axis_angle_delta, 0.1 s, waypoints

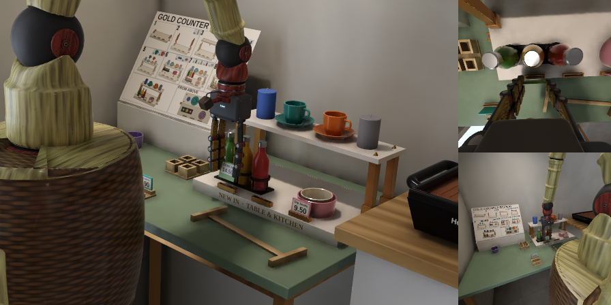R 471 -161 64, 0 0 -100, -28 -96 0, 49. Base. Camera -961 -854 635, 85 41 -32, 45 -89 5

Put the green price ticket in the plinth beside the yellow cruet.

position: 0.0 0.0 -0.1; rotation: -0.26 -0.97 0.00 2.3; gripper: 4.5
base: 0.0 0.0 0.1
